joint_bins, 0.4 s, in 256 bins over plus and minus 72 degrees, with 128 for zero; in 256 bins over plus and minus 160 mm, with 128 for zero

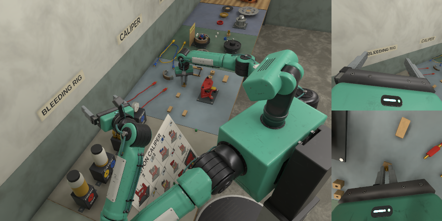R joints 81 19 -88 44 -95 83 -125, 796 -220 27, 0 0 -100, 50 87 0, 11. L joints 9 74 45 142 58 -77 -150, 444 438 499, 99 9 -7, 7 -97 -22, 110. Torso joints 630. Base. Camera -224 613 1099, 59 -39 -71, -60 -80 -6

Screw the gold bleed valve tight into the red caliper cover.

135 135 129 142 130 136 130 0 128 128 128 128 128 128 128 255 128 128 128 128
